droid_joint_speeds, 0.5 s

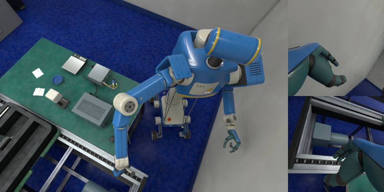R joints 84 78 -124 75 108 -35 72, 576 -515 168, -4 42 -91, 48 -79 -39, 53, tips 15 13 124, 21 80 125, 4 80 126. L joints -24 19 -10 117 131 0 -46, 483 194 197, 69 -70 -20, -72 -64 -25, 19, tips 15 -23 125, 15 -70 125, 7 -43 74. Torso joints 663. Base. Camera 532 -442 1297, -39 6 -92, 5 100 5

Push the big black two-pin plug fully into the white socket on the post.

[-0.05, 0.02, 0.06, -0.19, -0.09, -0.53, 0.44, 0.45, 0.000, 0.000, 0.000, 0.000, 0.000, 0.000, 0.000, 0.000, 0.000, 0.00, 0.00, 0.00, 0.00, 0.00, 0.00, 0.00, 0.80, 0.000, 0.000, 0.000, 0.000, 0.000, 0.000, 0.000, 0.000, 0.000, 0.000, 0.000, 0.000, 0.000]
